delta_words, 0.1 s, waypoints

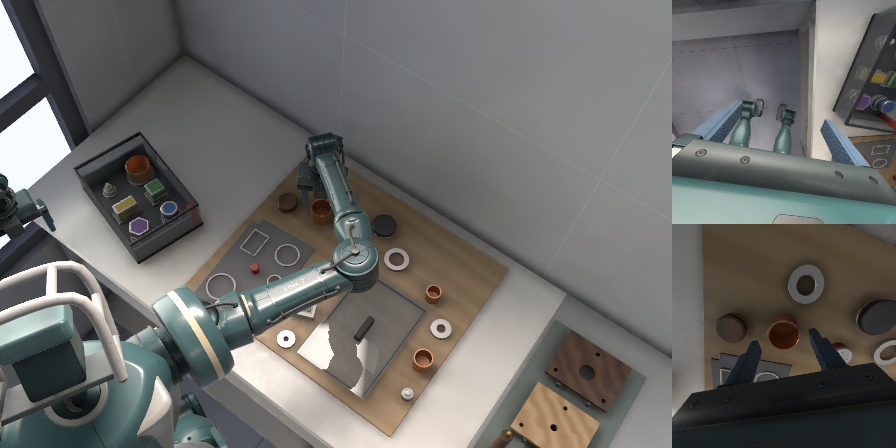R 9 1508 950, 0 100 0, 99 0 -11, 67. L -600 1358 751, 0 100 0, 81 0 58, 110. Base. Camera 2386, 2 86 51, 100 -3 0

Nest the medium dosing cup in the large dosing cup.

R left 1 down 13 near 1 L down 1 B500500500
